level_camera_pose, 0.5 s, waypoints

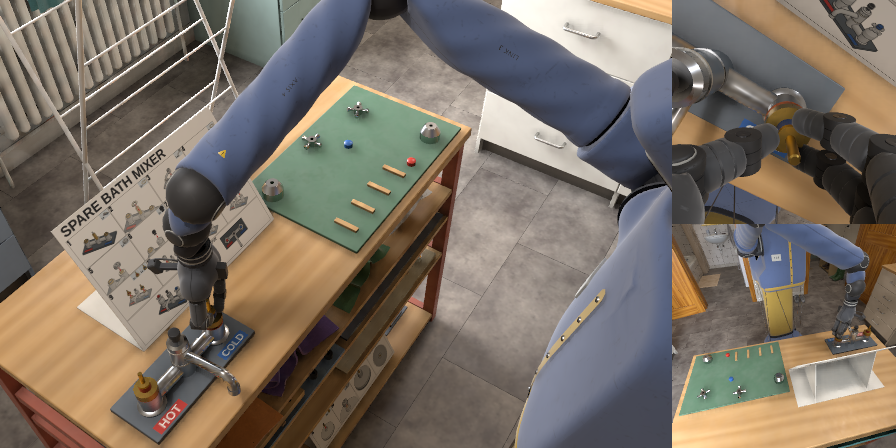R -248 1088 766, -2 100 6, 9 -6 99, 7, tips 0 -15 176, 15 15 177, -15 14 177. Base. Camera 1192, -1 74 67, 100 1 0
R438772441498600506509494599007t500500500i500500500m500500500 B500500500

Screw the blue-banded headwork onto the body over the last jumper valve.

R437773442505600505591494540000t500526487i500478490m500479490
